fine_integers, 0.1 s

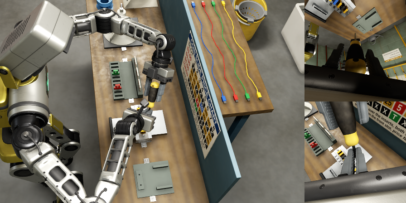R 461 -82 1035, 51 61 -61, 82 -56 13, 5. L 482 -39 1083, -26 -56 -79, 60 -73 32, 50. Base. Camera 269 -711 2166, 16 51 -85, 98 -18 8
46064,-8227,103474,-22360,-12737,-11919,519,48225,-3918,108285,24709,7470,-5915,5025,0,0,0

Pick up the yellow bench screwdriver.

46049,-8223,103499,-22351,-12733,-11931,0,48229,-3822,108317,24705,7472,-5909,5025,-13,-2,0
